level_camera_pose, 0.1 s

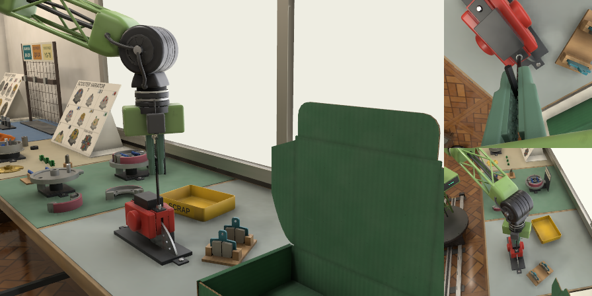R -132 243 864, 0 100 0, 97 0 26, 4. Base. Camera 395, 0 21 98, 100 2 0
R467561466500600500597500526004 B500500500

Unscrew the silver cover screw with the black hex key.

R467561466500600500582500558000
